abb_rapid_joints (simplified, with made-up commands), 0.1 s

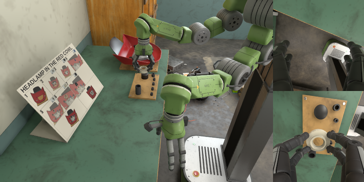R joints -21 7 49 57 122 146 -46, 528 -26 107, 1 0 -100, -99 -15 -1, 39, tips 18 -28 146, 18 26 146, -18 27 146, -18 -28 146. L joints 48 -17 79 48 57 -144 120, 362 507 125, 0 0 -100, 36 -93 0, 126, tips 18 74 147, 18 -74 147, -18 -74 147, -18 74 147. Torso joints 785. Base. Camera 386 979 730, 14 -78 -61, -99 -17 -2
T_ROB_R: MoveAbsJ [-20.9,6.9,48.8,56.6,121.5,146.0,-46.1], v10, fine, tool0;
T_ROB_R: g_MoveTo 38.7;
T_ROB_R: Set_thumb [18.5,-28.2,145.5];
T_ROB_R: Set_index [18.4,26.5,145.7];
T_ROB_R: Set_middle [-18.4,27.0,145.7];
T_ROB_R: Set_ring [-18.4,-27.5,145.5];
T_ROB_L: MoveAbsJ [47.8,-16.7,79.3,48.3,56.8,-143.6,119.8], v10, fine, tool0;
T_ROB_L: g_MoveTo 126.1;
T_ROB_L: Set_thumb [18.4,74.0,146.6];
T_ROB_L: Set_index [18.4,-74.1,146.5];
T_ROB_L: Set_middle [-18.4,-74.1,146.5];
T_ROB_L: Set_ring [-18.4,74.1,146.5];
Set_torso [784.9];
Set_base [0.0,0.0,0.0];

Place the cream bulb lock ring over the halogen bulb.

T_ROB_R: MoveAbsJ [-16.1,4.8,61.1,48.7,115.7,152.9,-64.5], v500, fine, tool0;
T_ROB_R: g_MoveTo 23.7;
T_ROB_R: Set_thumb [18.2,-19.4,143.2];
T_ROB_R: Set_index [18.4,13.9,142.6];
T_ROB_R: Set_middle [-18.4,14.0,142.5];
T_ROB_R: Set_ring [-18.4,-13.0,141.6];
T_ROB_L: MoveAbsJ [47.7,-16.7,79.3,48.4,56.8,-143.6,119.9], v10, fine, tool0;
